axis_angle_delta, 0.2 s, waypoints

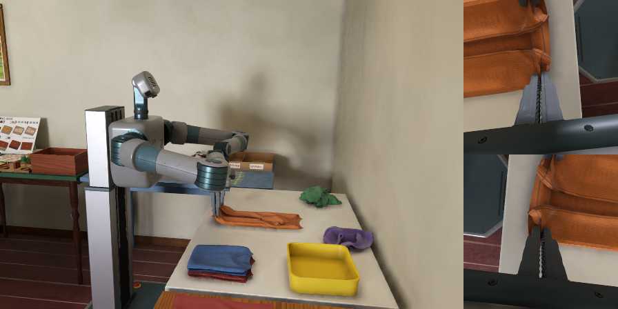R 411 -60 834, 0 14 -99, 100 1 1, 4. L 411 64 834, 0 -14 -99, -100 0 0, 4. Base. Camera 688 -1675 1472, -13 97 -22, 99 13 2

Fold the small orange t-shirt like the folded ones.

right position: 1.7 0.1 2.2; gripper: 0.6
left position: 1.7 -0.1 2.2; gripper: 0.0
base: 0.0 0.0 0.0
